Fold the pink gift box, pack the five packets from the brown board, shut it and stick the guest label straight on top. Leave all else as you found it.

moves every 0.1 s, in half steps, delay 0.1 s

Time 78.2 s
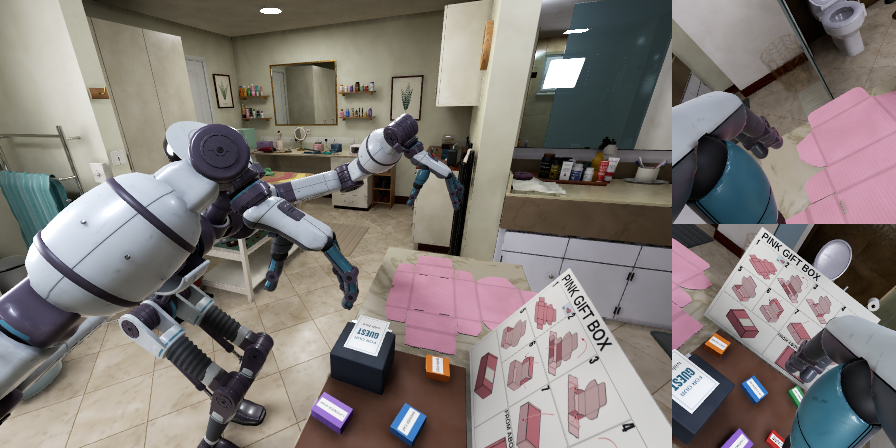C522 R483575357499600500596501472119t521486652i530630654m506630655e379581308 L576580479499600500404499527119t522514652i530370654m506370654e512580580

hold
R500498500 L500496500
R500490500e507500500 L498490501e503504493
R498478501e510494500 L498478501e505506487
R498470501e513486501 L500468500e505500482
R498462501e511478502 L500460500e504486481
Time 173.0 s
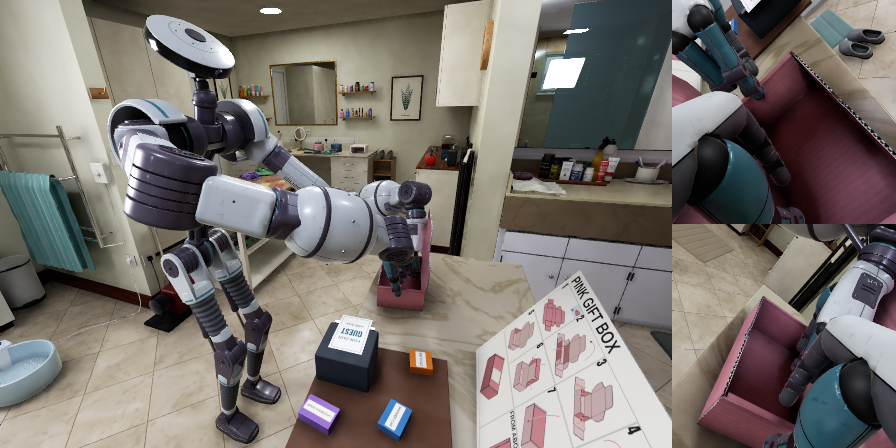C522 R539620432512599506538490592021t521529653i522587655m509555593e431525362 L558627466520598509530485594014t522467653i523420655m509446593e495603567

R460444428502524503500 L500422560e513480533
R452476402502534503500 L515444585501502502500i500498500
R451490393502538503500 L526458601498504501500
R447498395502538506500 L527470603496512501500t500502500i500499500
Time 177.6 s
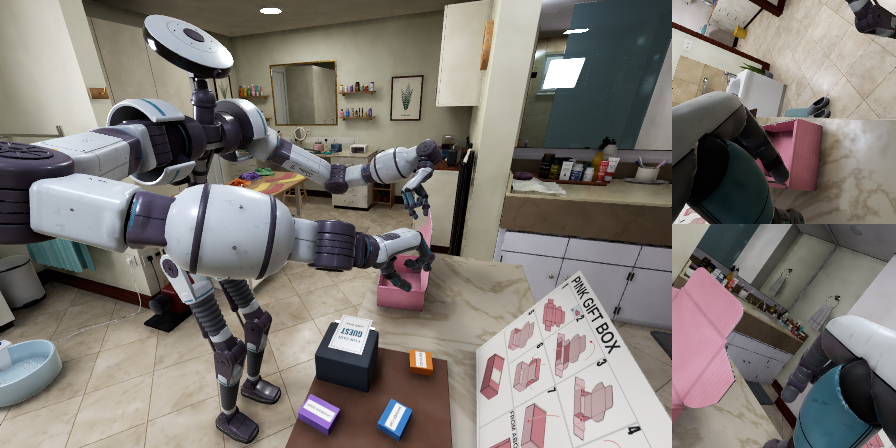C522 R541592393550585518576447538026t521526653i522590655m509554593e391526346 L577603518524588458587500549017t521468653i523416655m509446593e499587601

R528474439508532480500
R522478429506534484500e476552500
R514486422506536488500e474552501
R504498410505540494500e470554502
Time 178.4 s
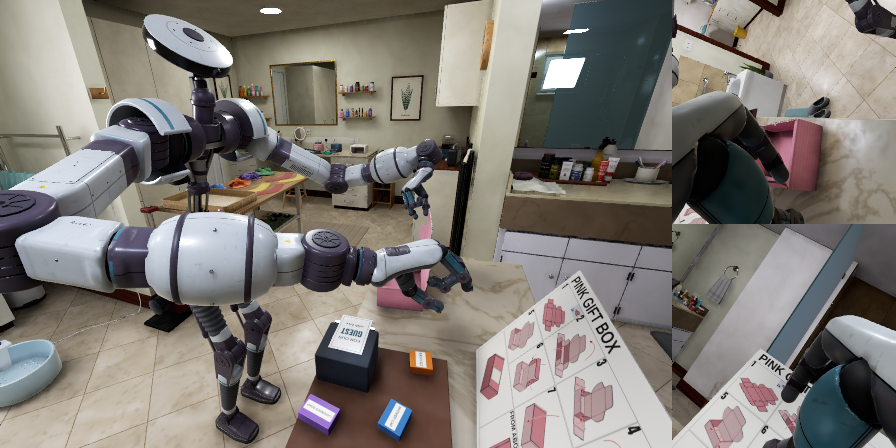C522 R547587362565576497576435497026t521526653i522590655m509554593e382543346 L577603518524588458587500549017t521468653i523416655m509446593e499586600

R455538407504534517500e466540504
R448540414504532519500e465534505
R441544422505528521500e465530505
R435548431505524525500e466528504
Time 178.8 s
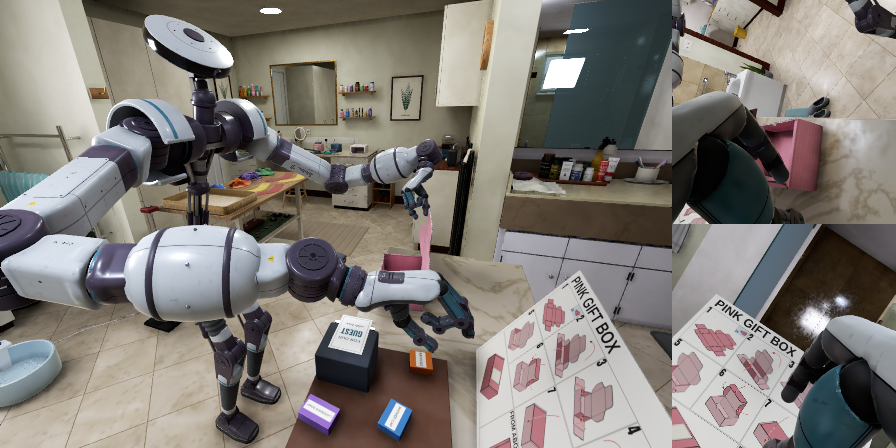C522 R539594343555583485579443478026t521526653i522590655m509554593e375551346 L577603518524588458587500549017t521468653i523416655m509446593e499587601

R432550437507520527500e466526504
R432546447508516529500e467522505
R432544457509512528500e467518505 L500498500
R431540467511508526500e469516504
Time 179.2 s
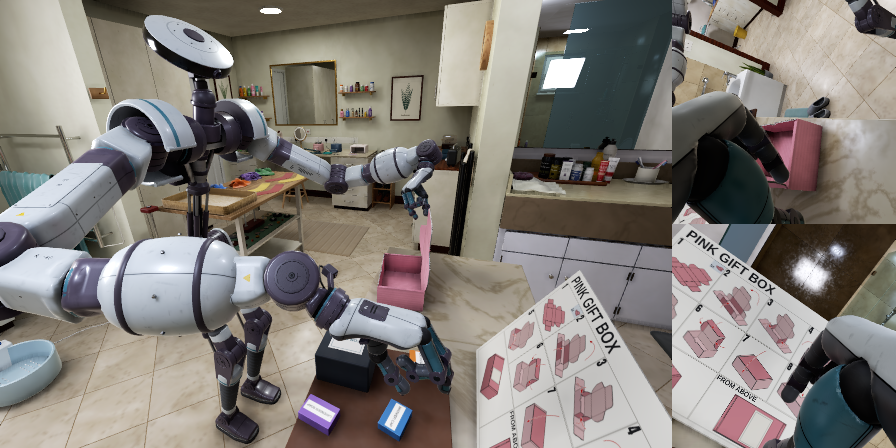C522 R525604330537591483584459464026t521526653i522590655m509554593e368556347 L577603518523588458587500549017t521468653i523416655m509446593e499587601

R431540474511506526500e472514505
R435534479510504525500e473512504
R438526484510502522500e476508504
R443528491509500520500e478510503
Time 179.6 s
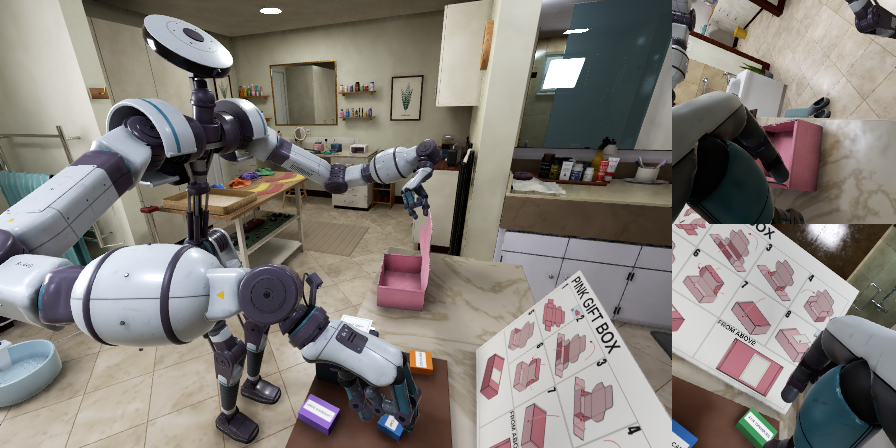C522 R509612325518598489588479457026t521526653i522590655m509554593e361559348 L577602518524588458587500549017t521468653i523416655m509446593e499587601

R449518494510498518500e481506504
R456516496509498516500e485504503
R462514497509498513500e487504502
R467512498508498512500e488502501
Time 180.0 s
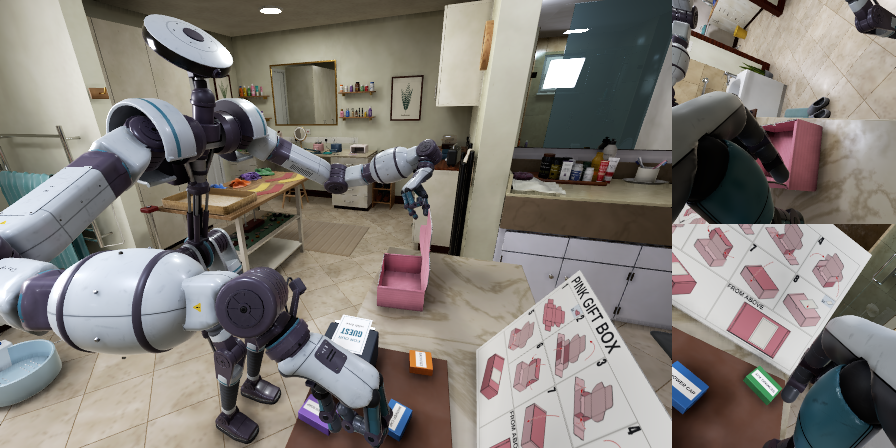C522 R498616324507600495590492457026t521526653i522590655m509554593e357560349 L577603518524588458587500549017t521468653i523416655m509446593e499586601

R474508501507498510500e491504501
R481502501505498507500e494502502
R487504502503498505500e497504502
R493502500
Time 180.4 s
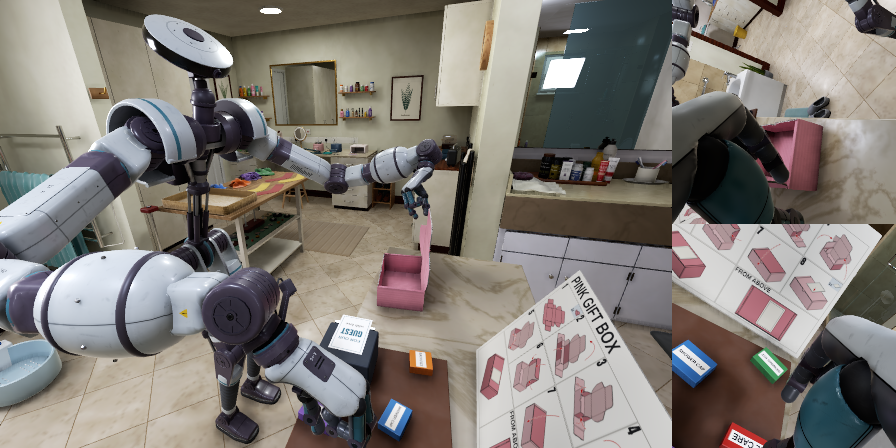C522 R493618324501600500591499458026t521526653i522590655m509554593e355561349 L577603518524588458587500549017t521468653i523416655m509446593e499587601

hold
hold
hold
R499526498
R501552497
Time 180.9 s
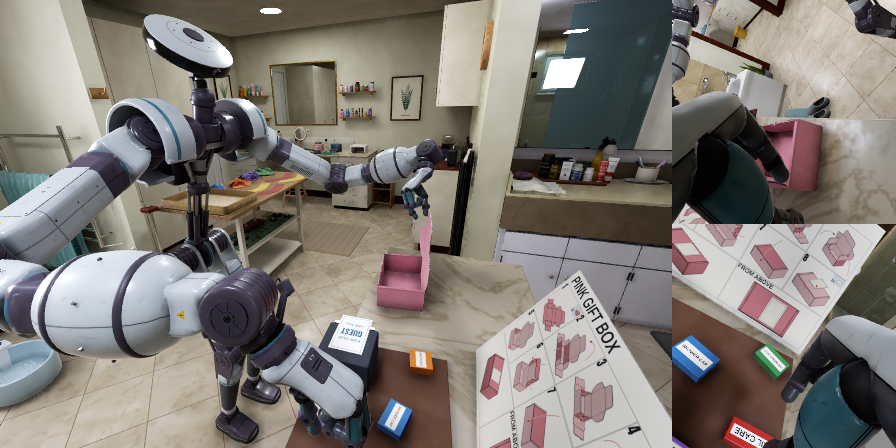C522 R492618324500600500591500459026t521526653i522590655m509554593e355561349 L577603518523588458587500549017t521468653i523416655m509446593e499586600

R501570497
R503564498498500501500t500503500i500497500
R499562496t500506500i501494500
R499560498t500509500i501491500
